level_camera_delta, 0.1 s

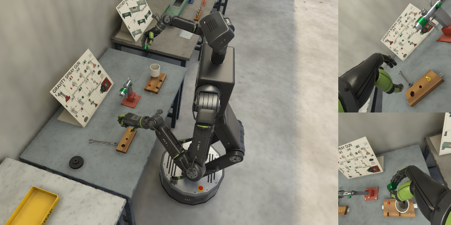R -96 1018 1415, -22 64 -74, -76 36 54, 17, tips 15 31 124, 23 64 125, 6 62 125, -10 42 56, -22 42 51. L -168 1115 819, -42 90 6, 78 40 -48, 62, tips 15 -8 124, 24 -85 126, 7 -86 125, -10 -40 66, -21 -39 60. Base. Camera 2042, 4 77 64, 100 -6 0

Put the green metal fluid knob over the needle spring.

R499500500500500500485t502518494i499491497m500491496r500500500l500500500 L499500500500500500501t500500500m500500500r500500500l500500500 B491497462
